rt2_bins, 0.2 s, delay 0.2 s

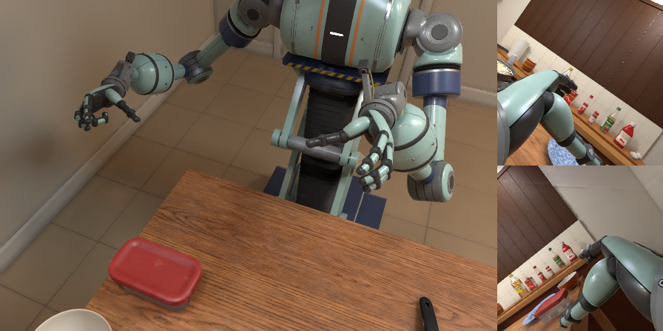R 519 -407 138, 55 83 -13, 81 -48 33, 96, tips 15 -11 123, 24 105 124, 6 106 125, -10 40 66. L 606 120 301, 80 -58 -15, -60 -73 -33, 96, tips 15 22 118, 21 -115 119, 4 -117 120, -13 -116 116. Camera 1111 190 778, -65 -28 -71, -40 92 0

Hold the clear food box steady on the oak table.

0 152 139 124 129 139 132 0 128 128 128 128 128 128 128 128 128 128 128 128 140 108 115 145 144 112 0 127 136 125 128 119 126 128 123 128 128 128 128
